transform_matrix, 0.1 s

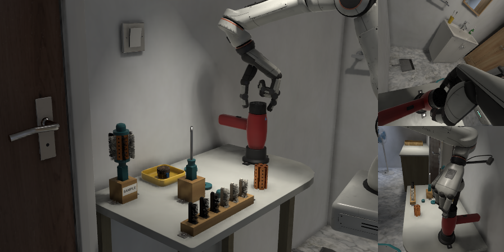R 544 -162 205, 10 9 -99, -80 -58 -14, 41, tips 21 23 177, 22 109 178, 9 62 105, -14 57 94, -30 55 84. Camera -81 1274 546, 52 -82 -26, -85 -53 0
matrix: 0.584 -0.805 0.104 0.544 -0.811 -0.578 0.089 -0.162 -0.012 -0.137 -0.991 0.205; gripper: 0.041; thumb: 0.021 0.023 0.177; index: 0.022 0.109 0.178; middle: 0.009 0.062 0.105; ring: -0.014 0.057 0.094; little: -0.030 0.055 0.084

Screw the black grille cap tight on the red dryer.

matrix: 0.897 -0.440 0.049 0.544 -0.442 -0.888 0.128 -0.163 -0.012 -0.136 -0.991 0.206; index: 0.021 0.110 0.178
